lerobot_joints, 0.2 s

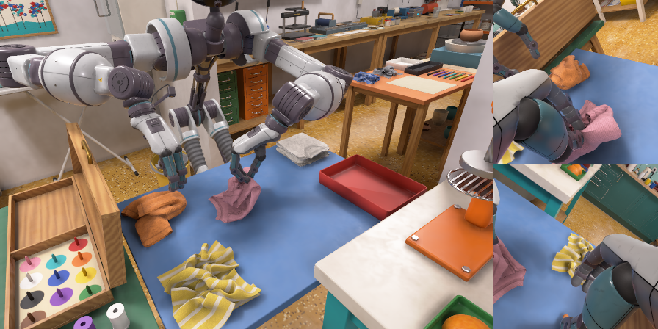R joints -14 96 45 122 69 -59 43, 650 -433 157, -1 0 -100, 100 0 -1, 50, tips 21 23 153, 29 93 155, 6 94 154. L joints 106 12 -73 82 100 -75 -48, 682 -214 94, -2 -2 -100, 39 92 -3, 0, tips 23 -54 150, 31 -72 154, 6 -68 153. Torso joints 363. Base. Camera 1323 -623 585, -73 46 -51, 55 83 -5
{"right_j1.pos": -13.9, "right_j2.pos": 96.3, "right_j3.pos": 45.5, "right_j4.pos": 121.6, "right_j5.pos": 69.2, "right_j6.pos": -58.7, "right_j7.pos": 43.3, "right_grip.pos": 42, "right_thumb_x.pos": 21.4, "right_thumb_y.pos": 22.9, "right_thumb_z.pos": 152.9, "right_index_x.pos": 29.5, "right_index_y.pos": 93.2, "right_index_z.pos": 154.6, "right_middle_x.pos": 5.8, "right_middle_y.pos": 93.9, "right_middle_z.pos": 154.4, "left_j1.pos": 105.5, "left_j2.pos": 11.6, "left_j3.pos": -72.6, "left_j4.pos": 82.1, "left_j5.pos": 100.0, "left_j6.pos": -74.6, "left_j7.pos": -47.6, "left_grip.pos": 0, "left_thumb_x.pos": 22.6, "left_thumb_y.pos": -53.9, "left_thumb_z.pos": 150.5, "left_index_x.pos": 30.9, "left_index_y.pos": -72.0, "left_index_z.pos": 154.2, "left_middle_x.pos": 6.4, "left_middle_y.pos": -67.9, "left_middle_z.pos": 152.8, "t1.pos": 362.9, "forward.pos": 0.0, "left.pos": 0.0, "turn_left.pos": 0.0}

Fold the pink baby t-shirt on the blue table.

{"right_j1.pos": -14.0, "right_j2.pos": 96.3, "right_j3.pos": 45.4, "right_j4.pos": 121.6, "right_j5.pos": 69.2, "right_j6.pos": -58.6, "right_j7.pos": 43.3, "right_grip.pos": 42, "right_thumb_x.pos": 21.3, "right_thumb_y.pos": 23.2, "right_thumb_z.pos": 153.0, "right_index_x.pos": 30.3, "right_index_y.pos": 93.6, "right_index_z.pos": 154.6, "right_middle_x.pos": 5.8, "right_middle_y.pos": 93.8, "right_middle_z.pos": 154.4, "left_j1.pos": 107.6, "left_j2.pos": 9.3, "left_j3.pos": -72.1, "left_j4.pos": 80.7, "left_j5.pos": 101.1, "left_j6.pos": -77.5, "left_j7.pos": -48.5, "left_grip.pos": 0, "left_thumb_x.pos": 25.6, "left_thumb_y.pos": -80.9, "left_thumb_z.pos": 137.5, "left_index_x.pos": 29.4, "left_index_y.pos": -49.4, "left_index_z.pos": 145.1, "left_middle_x.pos": 6.4, "left_middle_y.pos": -58.9, "left_middle_z.pos": 148.8, "t1.pos": 363.3, "forward.pos": 0.0, "left.pos": -0.1, "turn_left.pos": 0.0}
